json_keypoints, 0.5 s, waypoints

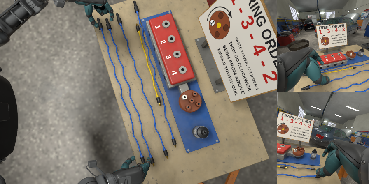R 568 -239 1090, 40 32 -86, 91 -15 38, 30, tips 15 15 125, 16 76 126, 6 43 74, -10 40 66. L 499 301 1149, 18 -47 -86, -97 -25 -7, 30, tips 15 -15 125, 16 -75 126, 6 -44 75, -10 -40 67. Base. Camera 572 -110 1956, 2 15 -99, 99 -13 0
{"right": {"points": [519.8, -276.9, 1192.8, 545.5, -235.2, 1080.5, 591.0, -242.6, 1099.2], "thumb": [15.2, 14.6, 124.7], "index": [15.5, 75.5, 125.5], "middle": [5.9, 43.3, 74.2], "ring": [-10.2, 39.9, 66.0]}, "left": {"points": [476.5, 357.4, 1253.1, 474.4, 295.2, 1147.5, 522.8, 307.6, 1151.2], "thumb": [15.2, -14.6, 124.7], "index": [15.5, -75.5, 125.5], "middle": [6.2, -43.9, 74.7], "ring": [-9.9, -39.7, 66.7]}, "base": [0.0, 0.0, 0.000]}

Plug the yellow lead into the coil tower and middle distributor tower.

{"right": {"points": [577.5, -161.4, 1160.8, 602.5, -159.2, 1042.9, 623.5, -159.7, 1049.4], "thumb": [16.2, 37.9, 120.7], "index": [17.7, 50.0, 120.6], "middle": [6.0, 43.2, 72.1], "ring": [-10.2, 40.9, 64.0]}, "left": {"points": [536.1, 339.8, 1204.8, 532.0, 319.6, 1085.4, 564.0, 326.2, 1087.7], "thumb": [15.2, -25.2, 124.7], "index": [14.6, -68.4, 125.6], "middle": [6.3, -43.8, 73.6], "ring": [-9.9, -39.7, 66.6]}, "base": [-0.4, 0.0, 0.000]}
